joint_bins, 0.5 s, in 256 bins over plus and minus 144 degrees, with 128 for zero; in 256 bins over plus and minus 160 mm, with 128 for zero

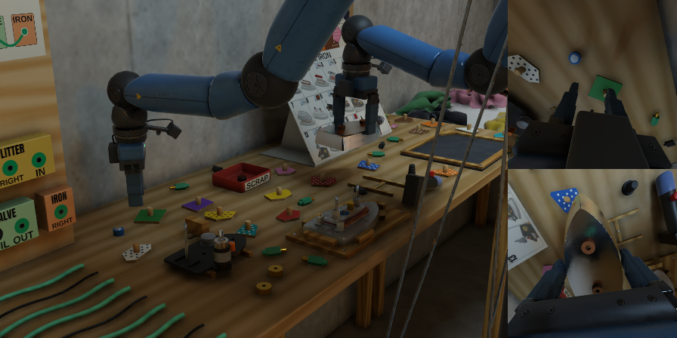R joints -19 15 92 0 -107 -82, 500 -75 142, 0 0 -100, -98 -18 0, 90. L joints 31 26 63 2 -87 37, 520 476 69, 3 -1 -100, 93 -37 3, 46. Torso joints 845. Base. Camera -649 843 536, 83 -46 -33, -49 -87 -2

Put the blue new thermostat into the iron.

128 128 128 128 128 128 216 132 131 123 127 129 134 125 128 128 128 128
